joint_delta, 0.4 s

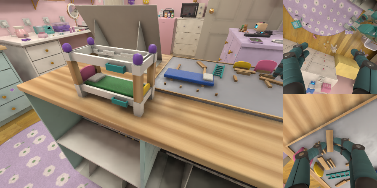R joints 48 118 -112 80 -30 40 32, 90 -745 852, 1 -1 -100, 8 100 -1, 18, tips 0 -18 145, 12 18 146, -12 17 147. L joints 58 112 -33 123 -64 93 -104, 300 389 1097, 0 0 -100, -76 -65 0, 112, tips 0 66 145, 12 -64 147, -12 -64 147. Torso joints 484. Base. Head -46 35. Camera 170 -63 1057, 57 -59 -57, -72 -70 0

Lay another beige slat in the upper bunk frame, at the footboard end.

R496486498494501497503496t500502500i500499500m500498500 L500498500500499501501501t500500500i500499500m500499500 B500500500
